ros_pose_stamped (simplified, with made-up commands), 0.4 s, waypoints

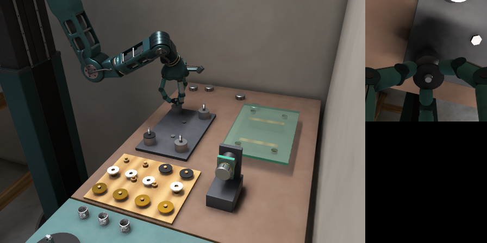R 442 100 68, 0 1 -100, -25 -97 -1, 31, tips 0 -22 152, 23 13 152, -21 12 152. Base. Camera 872 -921 619, -32 80 -51, 93 35 -3
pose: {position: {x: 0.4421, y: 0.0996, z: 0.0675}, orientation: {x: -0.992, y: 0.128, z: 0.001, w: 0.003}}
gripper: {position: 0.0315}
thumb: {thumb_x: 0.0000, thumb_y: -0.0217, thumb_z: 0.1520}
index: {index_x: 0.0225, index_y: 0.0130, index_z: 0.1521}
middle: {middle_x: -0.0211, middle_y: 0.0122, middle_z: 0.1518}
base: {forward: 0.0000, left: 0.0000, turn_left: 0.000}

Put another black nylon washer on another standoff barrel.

pose: {position: {x: 0.4421, y: 0.0996, z: 0.0495}, orientation: {x: -0.992, y: 0.128, z: 0.001, w: 0.003}}
gripper: {position: 0.0173}
thumb: {thumb_x: 0.0000, thumb_y: -0.0050, thumb_z: 0.1442}
index: {index_x: -0.0005, index_y: 0.0000, index_z: 0.1401}
middle: {middle_x: 0.0009, middle_y: 0.0022, middle_z: 0.1408}
base: {forward: 0.0001, left: 0.0000, turn_left: 0.000}
